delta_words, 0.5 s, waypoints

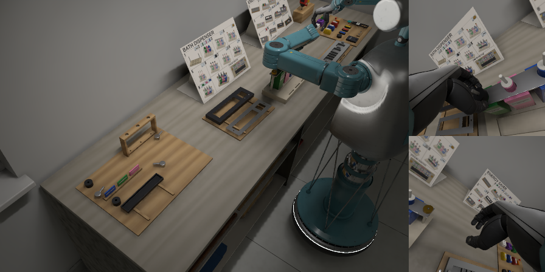R 612 896 1685, 0 100 0, -65 1 76, 28, tips 15 25 124, 24 68 126, 7 68 125. L 386 977 1456, 0 100 0, 94 0 -34, 32, tips 15 -23 124, 23 -70 125, 6 -70 125. Base. Camera 1139, 0 72 70, 100 -1 0

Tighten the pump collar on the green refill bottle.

R right 0t500500500i500500500m500500500 L left 1 down 1 cw 34 close 19t500487497i500507499m500507498
